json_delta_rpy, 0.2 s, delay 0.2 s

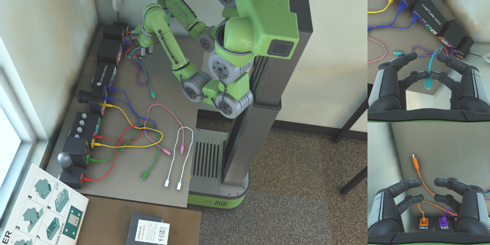R 380 -392 74, 0 0 -100, 0 100 0, 20, tips 18 -18 131, 18 18 131, -18 18 130, -18 -18 130. L 442 -70 263, 31 -25 -92, 52 -76 38, 38, tips 19 23 142, 18 -31 146, -18 -7 132, -18 8 132. Base. Camera 206 1019 1337, 0 -57 -82, -99 -11 8

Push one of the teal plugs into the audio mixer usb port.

{"left": {"position": {"x": -12.0, "y": -11.8, "z": 48.7}, "rotation": {"roll": -13.4, "pitch": 2.0, "yaw": 11.9}, "grip": 0.31}}
